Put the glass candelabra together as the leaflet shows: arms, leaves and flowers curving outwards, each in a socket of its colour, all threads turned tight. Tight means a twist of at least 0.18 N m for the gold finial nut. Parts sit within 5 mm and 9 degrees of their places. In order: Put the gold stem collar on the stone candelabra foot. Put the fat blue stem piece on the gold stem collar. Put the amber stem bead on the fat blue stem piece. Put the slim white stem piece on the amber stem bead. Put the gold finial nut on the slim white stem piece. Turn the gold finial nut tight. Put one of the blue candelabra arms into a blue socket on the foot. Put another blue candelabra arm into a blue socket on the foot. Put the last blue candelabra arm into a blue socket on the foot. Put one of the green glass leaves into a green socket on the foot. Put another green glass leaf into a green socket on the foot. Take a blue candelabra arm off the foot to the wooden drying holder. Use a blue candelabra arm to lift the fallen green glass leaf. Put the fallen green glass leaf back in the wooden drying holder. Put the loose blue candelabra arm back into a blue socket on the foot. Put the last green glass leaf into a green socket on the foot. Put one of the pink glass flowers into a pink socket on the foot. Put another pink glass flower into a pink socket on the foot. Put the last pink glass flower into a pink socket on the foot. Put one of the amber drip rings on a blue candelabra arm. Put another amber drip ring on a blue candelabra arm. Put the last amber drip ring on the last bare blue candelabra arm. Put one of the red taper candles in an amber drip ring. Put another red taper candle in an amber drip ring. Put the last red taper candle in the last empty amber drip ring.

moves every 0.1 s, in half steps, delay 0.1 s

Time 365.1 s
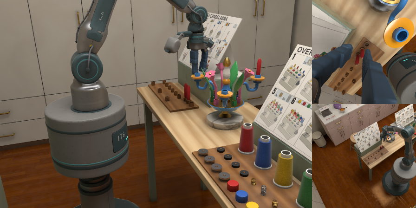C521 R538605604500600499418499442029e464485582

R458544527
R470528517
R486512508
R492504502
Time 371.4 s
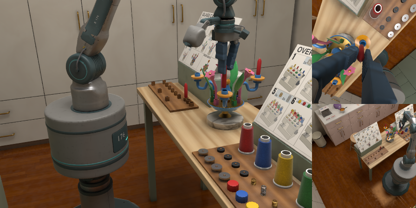C521 R556578521500600504417502444014e470489552

R500508500
R499508502
R499510502
hold
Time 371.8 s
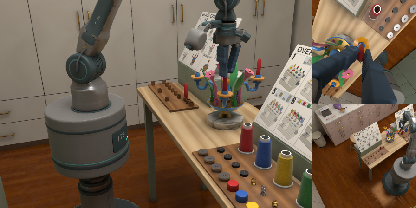C521 R556581520500600503417502444014e471490551

hold
hold
R498508501
R498518501502500499500
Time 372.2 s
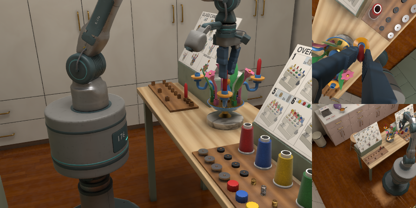C521 R556582520500600503417502444014e472490551

R496522501506500498500
R498516499510500497500
R496508499
R498502501504500499512
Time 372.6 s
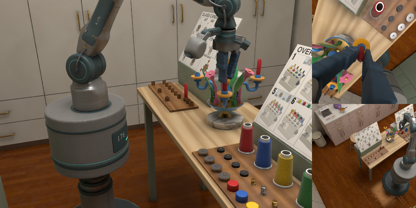C521 R556586519501600508417505444014e472491550

hold
hold
hold
R498496501
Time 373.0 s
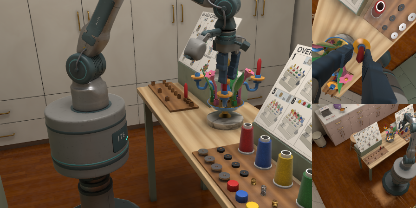C521 R556586520501600508418506444026e472491550

R496486499
R493474498
R493452498
R495438504
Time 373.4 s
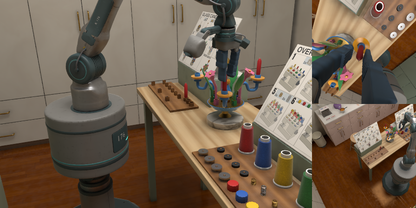C521 R555582519501600508418506444026e471490550

R486442523
R470462548498500501500
R454482580
R442498602498500501500
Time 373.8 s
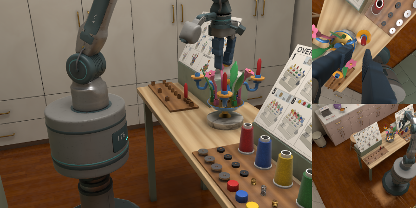C521 R550574528501600507418505444026e463485555

R437510614498500501500
R439516615
R444522616498500501500
R448526617498500501503
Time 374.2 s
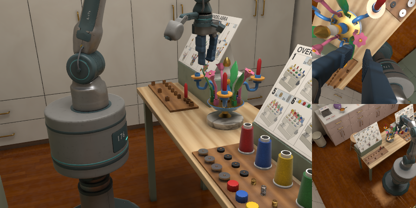C521 R540576548501600506417504444026e453481563

R455532617
R463538617501498502500
R474546618499498502500
R482554618
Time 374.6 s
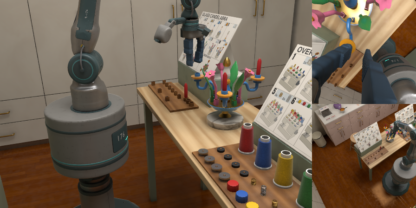C521 R531585575501600503418502443029e446479570

R489560615498500501500
R493566612498498501500
R496570609
R497570605500498500500
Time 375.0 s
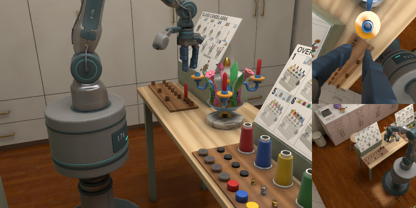C521 R530598598500600501418500442029e453481577

R498564594500500500500
R498556582499500498500
R501542560
R499528540
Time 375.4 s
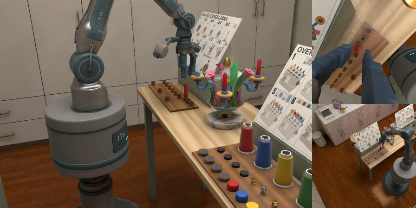C521 R529609614500600499418500442030e460484584

R499512519
hold
R500498500500500500500
hold
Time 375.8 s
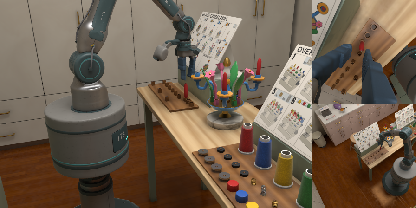C521 R530612617500600500418500442029e463486587

hold
R497518497500500500494
R495538497
R495552497
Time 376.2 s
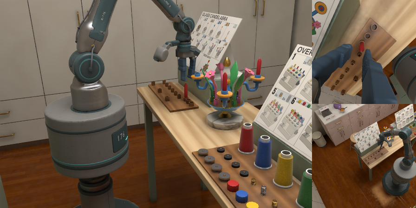C521 R529614617500600499418500442029e464486588

R498548499502498499500
R498540499
R498528499500500500500
R498514501
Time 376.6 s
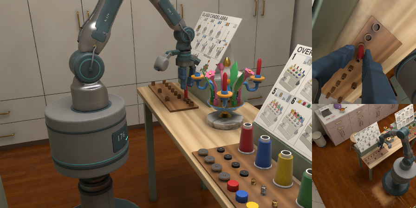C521 R529624617500600500419500442024e470489590

R500504500500500500485
hold
hold
R498496499
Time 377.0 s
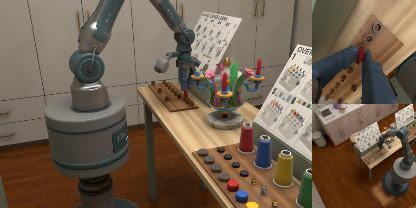C521 R530626617500600500419500442015e472490591

R498494499
R498486499
R498474499
R498458501
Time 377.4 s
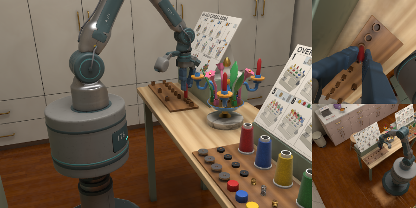C521 R530623617500600500419500442015e470490590

R499444496
R502430485
R507420467
R510408447500502500500
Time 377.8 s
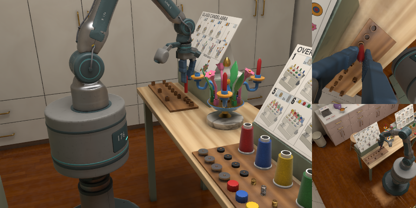C521 R530610614500600500419500442015e463485586

R512398432
R513390428
R514390427498500499500
R514404432497502497500
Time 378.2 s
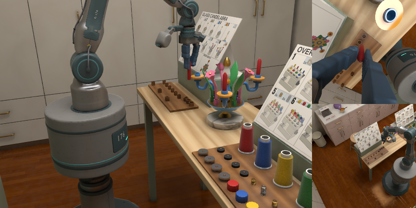C521 R533589600500600500418500442015e452481577

R513422436
R512450447497502497500
R511472459
R504488478
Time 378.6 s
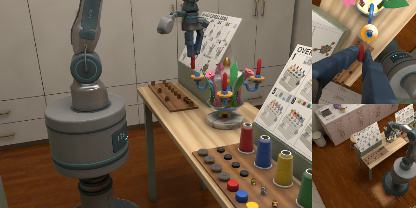C521 R536578589502600499418501443015e448479574

R500494492498500499500
hold
hold
hold
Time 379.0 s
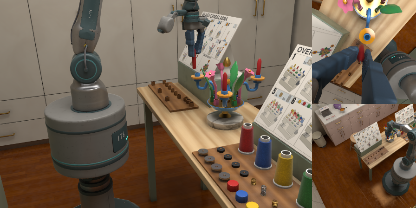C521 R536578588502600498418501443015e447479574

hold
hold
R497496497
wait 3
R501500489
R505502476
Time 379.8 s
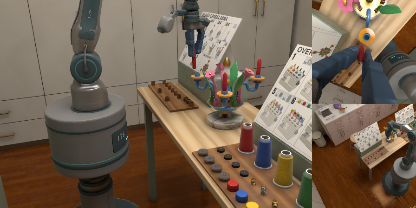C521 R536577588502600498418501443015e447479574

R509504466498500501500
R508504464
R505508474498500499500
R502510485
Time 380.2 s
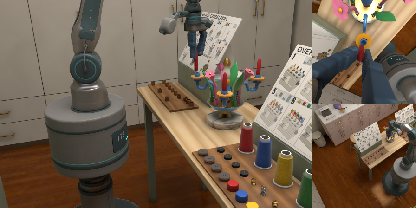C521 R538579582502600497418500443015e449479573

R498510494
R498510499
R498508499
R498508499
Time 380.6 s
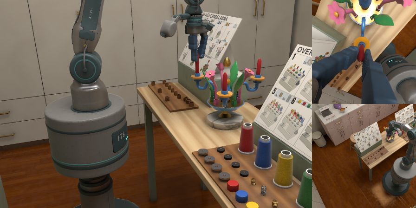C521 R538581581503600497418500443015e450480573

R498504499
hold
hold
R498508499
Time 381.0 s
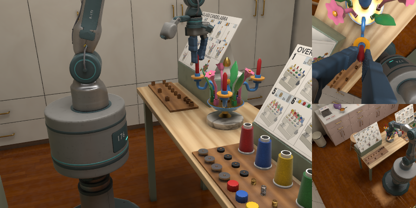C521 R538583581503600497418500443015e450480573

R498518499499500498500
R498522499496500495500
R496516501493500491500
hold
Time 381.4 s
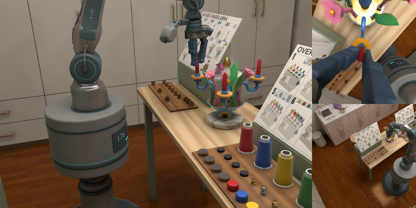C521 R538587581506600494418501443015e450480573

R498500501498500499512
hold
R498500499500500500500
hold
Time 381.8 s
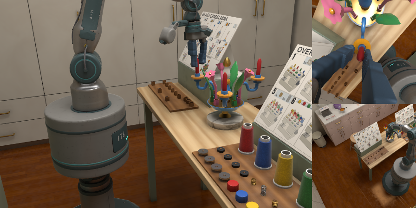C521 R539587581506600493418501443027e451480573

R496494499
R495486497
R494474495
R494452495
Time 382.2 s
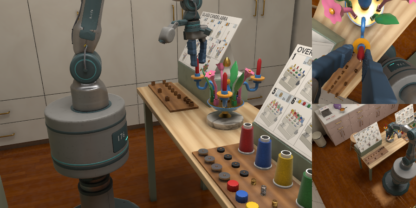C521 R538585581507600493418502443027e449479573

R496436495
R496434478
R496444456
R491458419
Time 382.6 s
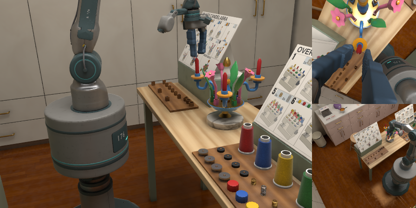C521 R537573576507600493418502443027e444478571

R490470393500500500540
R485476375500500500540
R484478373500502500540
R480480373498502501540
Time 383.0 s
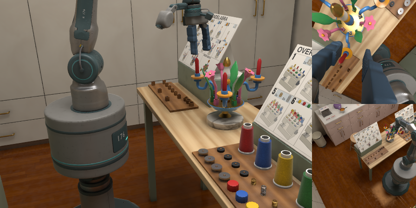C521 R536568556506600494418502443064e441478569

R480482373
R481482374
R481482376
R481482389
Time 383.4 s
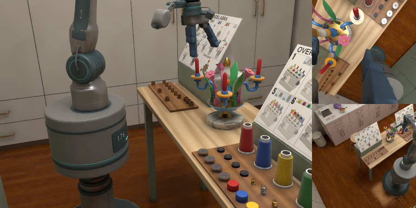C521 R531564528506600494417502444090e441478564

R483484405
R488490431
R493492452
R496494478
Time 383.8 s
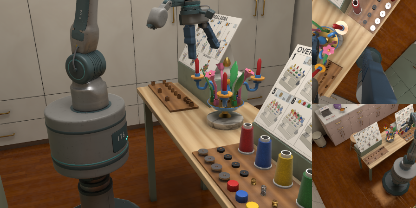C521 R529562513506600494417502444090e442478561

R498496492
hold
hold
hold
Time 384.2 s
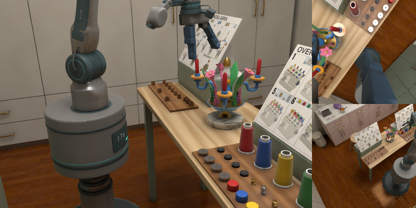C521 R529562511506600493417501444090e443479560

hold
R499498504
hold
hold
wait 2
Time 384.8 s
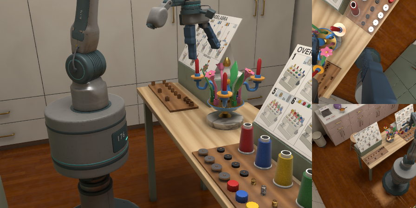C521 R529562511506600493417501444090e443479560

hold
hold
hold
hold
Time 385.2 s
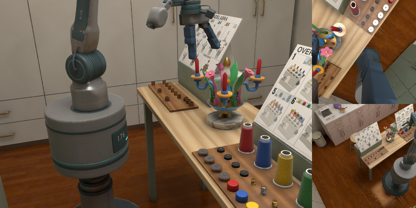C521 R529562511506600493417501444090e443479560

hold
hold
hold
hold
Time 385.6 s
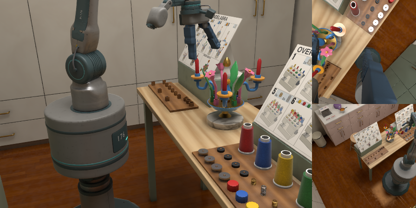C521 R529562511506600493417501444090e443479560

done
